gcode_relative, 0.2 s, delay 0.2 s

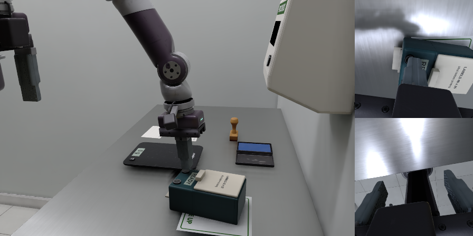R 349 -36 302, 0 0 -100, 0 -100 0, 94. L 557 232 91, 10 1 -100, 98 -17 10, 0. Camera 690 -383 403, -23 92 -31, 97 23 -3

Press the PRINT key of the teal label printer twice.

T1 G91 G1 X-0.1 Y-0.8 Z0.0
T2 G91 G1 X-3.0 Y-16.8 Z-2.4
